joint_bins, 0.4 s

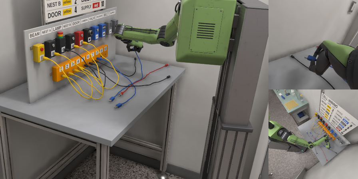R joints 16 53 62 -101 141, 338 -715 109, 11 -50 -86, -93 -36 10, 4, tips 19 34 107, 18 60 108, 7 45 62, -10 43 55. Torso joints 783. Base. Camera 200 1167 676, 6 -92 -40, -99 -9 6

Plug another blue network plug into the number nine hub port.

93 125 178 165 100 0 128 129 128 128 127 128 128 128 128 128 128 128 128 128 128 128
